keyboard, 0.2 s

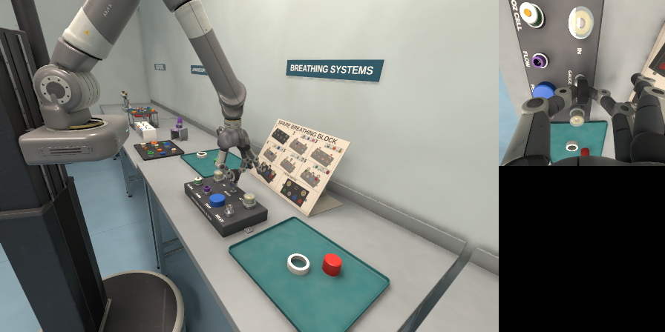R -43 362 781, 3 100 2, 82 -4 57, 11, tips 0 -18 175, 30 95 176, 0 16 177, -30 97 176. Base. Camera 487, 2 39 92, 100 -4 0

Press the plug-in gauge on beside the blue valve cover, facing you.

> a1 f4 s1 l1 x11
